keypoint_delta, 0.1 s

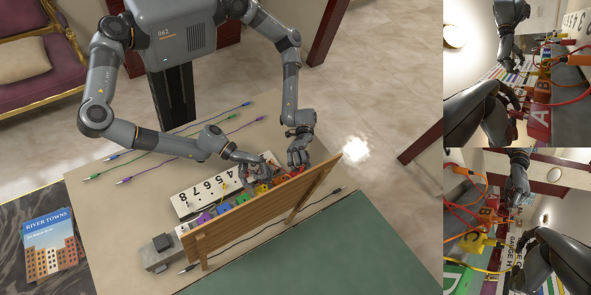R 147 849 368, 29 42 -86, 94 -28 19, 13, tips 17 26 108, 26 67 109, 6 44 75, -13 41 67. L 304 903 452, 19 40 -90, 67 61 42, 0, tips 7 -34 106, 25 -56 111, 6 -45 63, -14 -43 56. Base. Camera 1896, 3 86 52, 100 -3 0

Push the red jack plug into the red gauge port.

R500500500496501499504499501t500500499i500500500m500500499r500500500 L501494499509507505490495495t507508501i501490499m500501506r500502506 B500500500
